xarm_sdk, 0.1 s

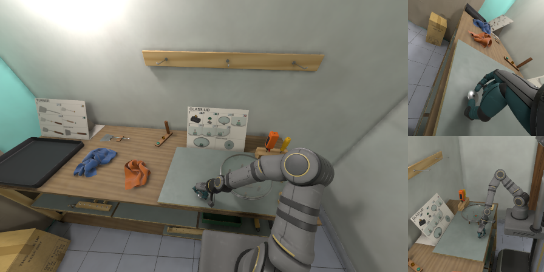R 349 223 30, -9 5 -99, 50 86 0, 12, tips 14 21 91, 15 55 92, 5 37 54. Base. Camera 23 168 747, 74 8 -67, 11 -99 0
arm.set_servo_cartesian([349.2, 222.6, 30.1, -179.9, -6.2, 149.9])
arm.set_gripper_position(123)
arm.move_thumb(14.3, 21.4, 91.1)
arm.move_index(15.2, 54.9, 91.9)
arm.move_middle(5.4, 36.5, 53.8)
base.move(0.0, 0.0, 0.0)

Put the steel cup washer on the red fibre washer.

arm.set_servo_cartesian([352.4, 220.4, 65.5, -179.9, -6.2, 149.9])
arm.set_gripper_position(0)
arm.move_thumb(15.0, 28.6, 87.7)
arm.move_index(16.0, 46.3, 88.1)
arm.move_middle(5.4, 37.0, 53.4)
